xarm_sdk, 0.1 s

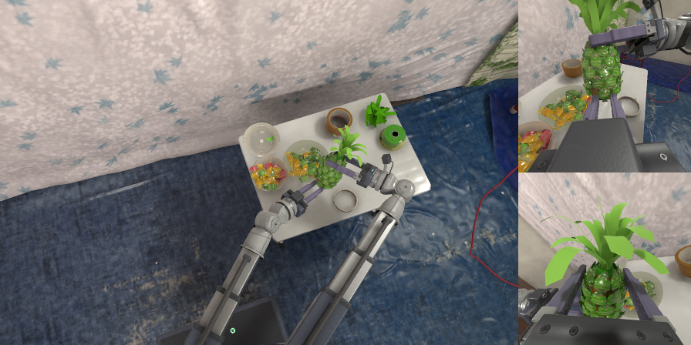R 602 -548 191, 75 64 -14, 44 -65 -62, 69. L 545 -473 132, 33 -86 -39, -90 -41 14, 20. Camera 209 -150 1457, 32 -11 -94, -32 -95 0
right.set_servo_cartesian([601.6, -548.2, 190.9, -103.0, -50.7, -39.5])
right.set_gripper_position(733)
left.set_servo_cartesian([544.6, -473.5, 132.1, 160.7, -65.4, -47.6])
left.set_gripper_position(217)

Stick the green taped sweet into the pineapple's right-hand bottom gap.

right.set_servo_cartesian([600.3, -545.5, 191.7, -102.7, -50.3, -39.3])
right.set_gripper_position(311)
left.set_servo_cartesian([545.7, -474.4, 133.7, 160.7, -65.4, -48.1])
left.set_gripper_position(154)
